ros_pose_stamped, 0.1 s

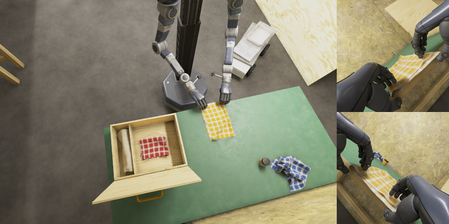R 542 -51 857, 54 24 -81, 74 32 59, 35, tips 15 23 124, 21 72 126, 4 74 125, -13 75 122, -28 77 110. L 538 87 857, 55 -20 -81, -76 28 -59, 35, tips 15 -24 124, 21 -73 125, 4 -74 125, -12 -74 122, -27 -76 109. Base. Camera 1033 -413 2060, -38 8 -92, 21 98 0
right_pose: {position: {x: 0.5421, y: -0.0514, z: 0.8573}, orientation: {x: 0.520, y: 0.796, z: 0.260, w: 0.168}}
right_gripper: {position: 0.0348}
right_thumb: {thumb_x: 0.0152, thumb_y: 0.0232, thumb_z: 0.1241}
right_index: {index_x: 0.0209, index_y: 0.0719, index_z: 0.1255}
right_middle: {middle_x: 0.0042, middle_y: 0.0740, middle_z: 0.1252}
right_ring: {ring_x: -0.0126, ring_y: 0.0749, ring_z: 0.1216}
right_little: {little_x: -0.0278, little_y: 0.0769, little_z: 0.1096}
left_pose: {position: {x: 0.5380, y: 0.0875, z: 0.8571}, orientation: {x: -0.543, y: 0.781, z: -0.253, w: 0.176}}
left_gripper: {position: 0.0345}
left_thumb: {thumb_x: 0.0152, thumb_y: -0.0235, thumb_z: 0.1239}
left_index: {index_x: 0.0212, index_y: -0.0725, index_z: 0.1253}
left_middle: {middle_x: 0.0040, middle_y: -0.0735, middle_z: 0.1253}
left_ring: {ring_x: -0.0124, ring_y: -0.0741, ring_z: 0.1218}
left_little: {little_x: -0.0273, little_y: -0.0761, little_z: 0.1092}
base: {forward: 0.0000, left: 0.0000, turn_left: 0.000}

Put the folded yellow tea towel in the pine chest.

right_pose: {position: {x: 0.5433, y: -0.0513, z: 0.8555}, orientation: {x: 0.520, y: 0.797, z: 0.256, w: 0.169}}
right_gripper: {position: 0.0299}
right_thumb: {thumb_x: 0.0142, thumb_y: 0.0232, thumb_z: 0.1241}
right_index: {index_x: 0.0209, index_y: 0.0709, index_z: 0.1255}
right_middle: {middle_x: 0.0042, middle_y: 0.0730, middle_z: 0.1252}
right_ring: {ring_x: -0.0126, ring_y: 0.0719, ring_z: 0.1216}
right_little: {little_x: -0.0278, little_y: 0.0739, little_z: 0.1096}
left_pose: {position: {x: 0.5402, y: 0.0873, z: 0.8564}, orientation: {x: -0.543, y: 0.781, z: -0.253, w: 0.176}}
left_gripper: {position: 0.0303}
left_thumb: {thumb_x: 0.0152, thumb_y: -0.0235, thumb_z: 0.1249}
left_index: {index_x: 0.0212, index_y: -0.0695, index_z: 0.1253}
left_middle: {middle_x: 0.0040, middle_y: -0.0705, middle_z: 0.1253}
left_ring: {ring_x: -0.0124, ring_y: -0.0711, ring_z: 0.1218}
left_little: {little_x: -0.0273, little_y: -0.0731, little_z: 0.1093}
base: {forward: 0.0001, left: 0.0000, turn_left: 0.000}
